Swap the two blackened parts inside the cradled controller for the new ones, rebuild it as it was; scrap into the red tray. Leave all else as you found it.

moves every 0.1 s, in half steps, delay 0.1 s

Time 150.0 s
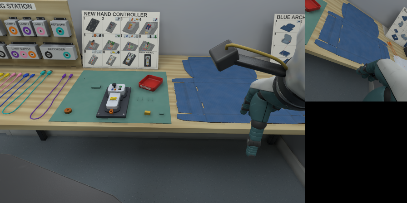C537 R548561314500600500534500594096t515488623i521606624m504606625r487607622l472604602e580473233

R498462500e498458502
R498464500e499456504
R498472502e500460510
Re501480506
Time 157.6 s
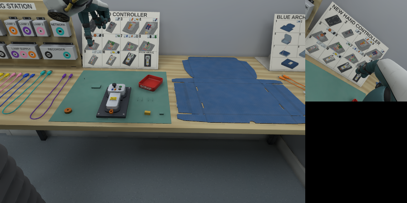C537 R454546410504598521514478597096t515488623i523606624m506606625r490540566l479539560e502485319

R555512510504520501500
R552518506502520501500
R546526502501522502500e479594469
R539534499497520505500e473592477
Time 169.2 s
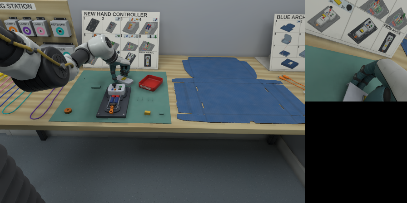C537 R461610448500600500552500585039t514518624i524571625m506572625r490543556l478541551e434549348

Rt501486500i500516500m500516500r500498504l500500503
Rt501485500i500518500m500517500l500499503
Rt501484500i500517500m500516500r500498507l501498506
Rt501490499i500511499m500511500r500500504l500499503
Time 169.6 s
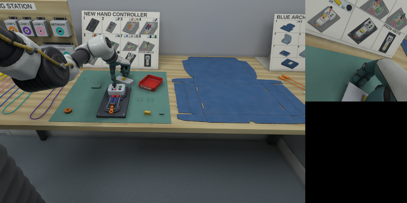C537 R461610448500600500552500585064t515506624i524586625m506585625r490541559l478541554e434549348

R499502496t501497500m500508500r500500504l500500503
Rt500504500i500503499r500500502l500500502
Rt500509501i500495501m500499501r500499503l501499502
Rt500518500i500489501m500491500r500500499l501500500
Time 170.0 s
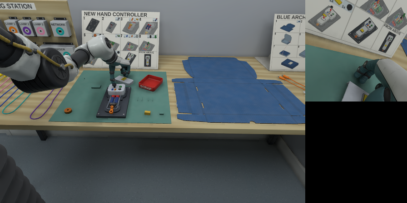C537 R461611447500600500552500585076t515501624i524594624m506590624r490541564l478540558e434550348

Rt501525499i499486501m500487500r500500497l501501498
R499500496t501524498i499488500m500487499l501501497
R499492496t501517499m500494500r500500497
R499480496t500501500i500497500m500501500r500500497l500500498
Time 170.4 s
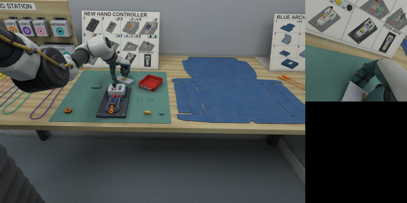C537 R461610447500600500552500585041t516524623i523581625m506578624r490541562l479540556e434549348

R499454498i501496500m500495501l500500498
R499434496t499493501i501499500m500497501r500501498l500500498
R499432490500496500500t499491501i500503500m500504501r500501500l500500501
R500444479500492500500t499498500i500498500m500498500r500500503l500499502
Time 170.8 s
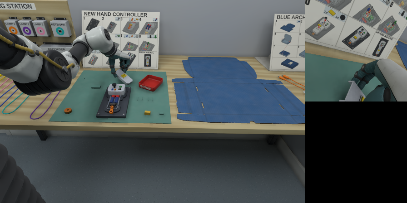C537 R461601447500600500552500585043t516519624i524577625m506576625r490541559l479540554e436550347

R502464462500484500500t500495500i500503500m500504500l500499503
R505484445500476500500t500491500i500507500m500508500
R505494430500470500500r500500502l500500502
R507496421500466500500r500500502
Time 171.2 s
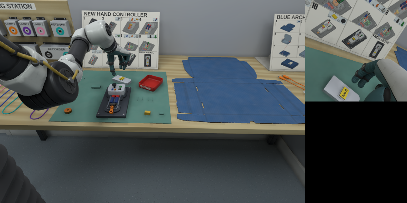C537 R462595438500600500540500592057t515511625i524583625m506583625r490541562l478539557e442554338

R506496417498464501500i500502500r500500502l500500502
R506496419498464501500r500500502
R505498428501468502500
R505500438501472502500r500500502l501500501
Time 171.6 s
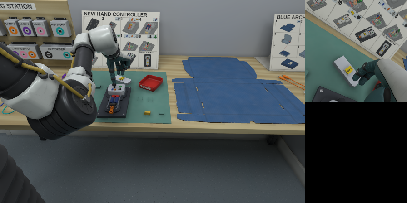C537 R463595421500600500515500599064t515507625i524586625m506586625r490541565l478539559e456556320

R503504458498480501500
R500506477498490501500
R497504490
hold
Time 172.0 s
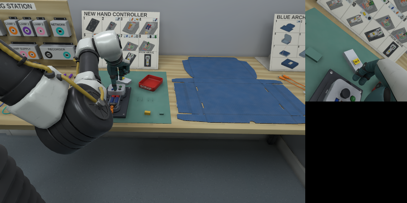C537 R464596414500600500503500600065t515507625i524586625m506586625r490541566l479539559e467552310

R500498500500500500500
R500498500
hold
R498504499
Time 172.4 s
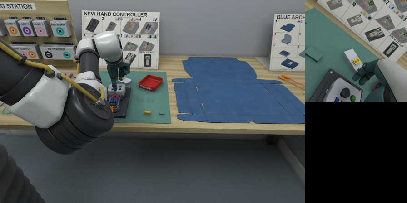C537 R464597414500600500503500600065t515507625i524586625m506586625r490541566l479539559e467552309

R496512499502500499500
R496524499
R496532499502498499500
R498528499
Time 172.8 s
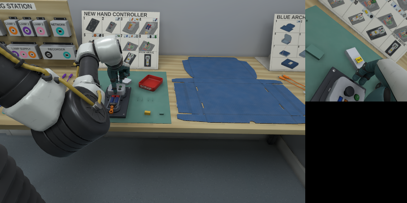C537 R464601413500600501503499600065t515507625i524586625m506586625r490541566l479539559e465553309

R498516501
R498506501
hold
Rt500502500
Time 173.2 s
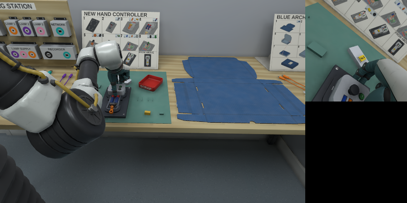C537 R464603414500600501502499600066t515506624i524586625m506586625r490541566l479539559e463554309

hold
Rt501506500i500494500m500494500
Rt500512500i500488500m500488500
Ri500488500m500488500
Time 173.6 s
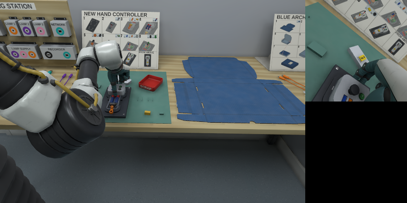C537 R464603414500600501502499600063t515506624i524584626m506585625r490541566l479539559e463554309

Rt500512500i500502500m500501500
Rt501506500
Rt502518498i499491498m500490497r500500498l500500499
Rt503534492i498477496m499477494r500500497l500500497
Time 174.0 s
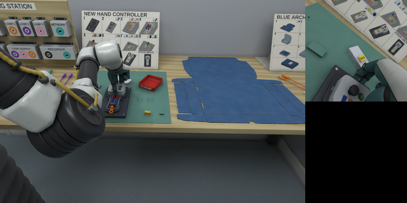C537 R464603414500600501502499600057t514513624i524584626m506584626r490541566l479539559e463554309

Rt505548483i498470494m499470490
Ri498473494m499472491r500500497l501500497
R499504496498500501500t506549482i498472494m500472491r500500497l501501498
R499502496496500499500l501501498
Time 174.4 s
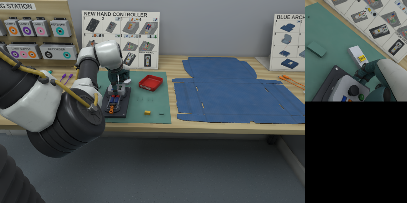C537 R464603414500600500502500600052t514514624i524581625m506581625r490541563l479539556e463554309

R499500498494500500500m499472491r500500497l500500498
R497498497494500500500
R497498497492500500500r499500497l500500498
R499498496492500500500
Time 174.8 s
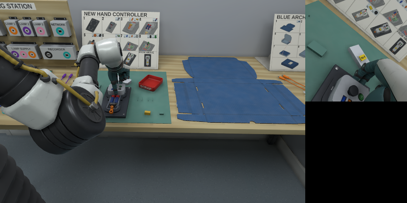C537 R464603414500600497502503600052t515514625i524581625m506581625r491540559l479540554e463554311

R499498496
Rt505548482r500501498l500501499
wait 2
Rr500501499l500501499
Rt502526495i498486498m500485497
Rt500501500i500500501m500499500r500499500l500500501
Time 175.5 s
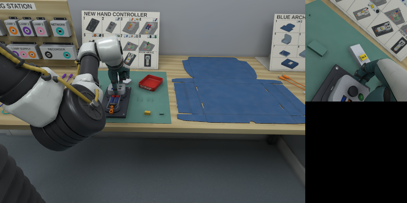C537 R464603414500600495502505600052t515514625i524581625m506581625r490542556l478542551e463554312

Rt500498500i500502500m500502500r500499501l500499501
Rt500496500i500504500m500504500
Rt500488499i500509500m500508500r500500502l500500501
Rt500491500i500509500m500509500r500498503l500500503
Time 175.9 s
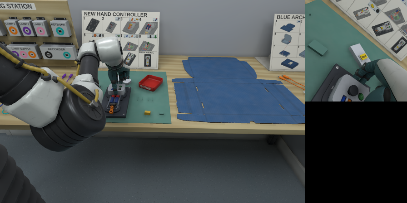C537 R464603414500600494502506600059t515510625i524585625m507585625r490541557l478541552e463554312

Rt500497500i500504500m499508500r500499506l500500503
Rt500502500i500496500m499506500r500500504l500500503
Rt500504500m499500500r500500503l501498504
Ri499495500m500494500r500500502
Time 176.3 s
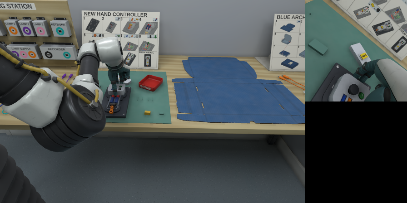C537 R464603413500600494502506600072t515505624i524590626m506594625r490540563l478541556e463554312

Ri499496500m501493500r500500502l501499503
R498498499i499496500r500500502
Ri500495500
Rr500501501
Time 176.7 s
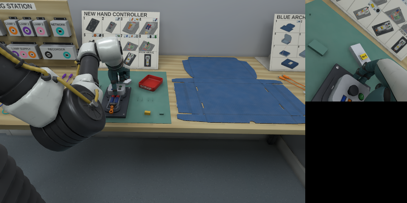C537 R464603414500600494502506600066t515507624i524589625m506588625r490540565l479539559e463554312

R499494496502500499500m500498500
R499486496506500500500i499495500
R499484496508500500500i499494499
R497490497510500499500i499496500
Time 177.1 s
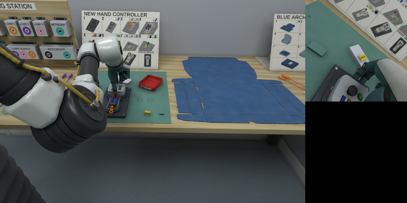C537 R464602414500600497502503600064t515507624i524585625m506586625r490540566l479539559e464554311

R497504497508500500500i500501500
R498516499
R498516501i500502500m500501500
R498508501
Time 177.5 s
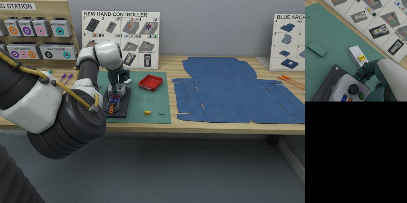C537 R464603414500600501502499600064t515506624i523585625m506586625r490540566l479539559e464554308

hold
hold
Rt501513500i500488500m500488500
hold
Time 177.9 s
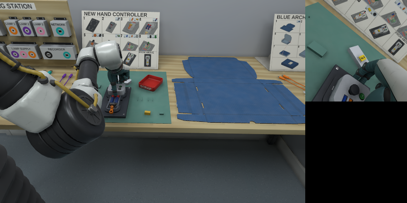C537 R464603414500600501502499600065t514506624i523586625m506587625r490540566l479539559e463554309

Ri500492500m500496500
Rt501512500i500502500m500503500
Rt501509500i500495500m500494499
Rt502528495i499484498m499483496r500500498l500500498
